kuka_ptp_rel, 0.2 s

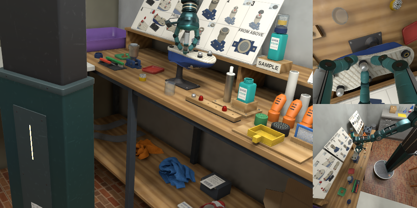R joints 4 54 32 -14 -110 -32, 616 -45 180, 19 10 -98, 88 42 22, 30, tips 0 -25 154, 19 11 152, -20 11 152. Torso joints 830. Base. Camera -697 -639 504, 81 44 -38, 50 -86 6

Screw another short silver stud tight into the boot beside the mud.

PTP_REL {A1 -0.62, A2 0.32, A3 -1.02, A4 -8.05, A5 7.75, A6 -22.66}
GRIP(27.8)
SET_thumb({thumb_x 0.0, thumb_y 1.3, thumb_z -1.2})
SET_base({forward -0.1, left 0.0, turn_left 0.06})
